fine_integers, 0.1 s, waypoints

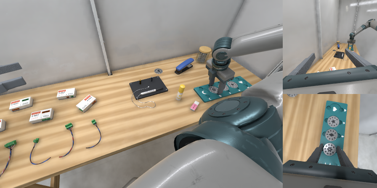R 225 -679 24, -14 -32 -94, -93 38 0, 57. L 621 44 258, 1 -99 -11, -99 -2 16, 128. Base. Camera 113 -52 527, 50 -43 -75, -65 -76 0
22485,-67885,2376,15775,-23475,2824,5744,62055,4394,25826,13706,-11572,10489,12800,0,0,0

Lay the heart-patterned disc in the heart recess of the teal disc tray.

27769,-63185,4376,17500,-22394,3191,5745,62037,4438,25841,13692,-11572,10505,12800,-13,-26,1
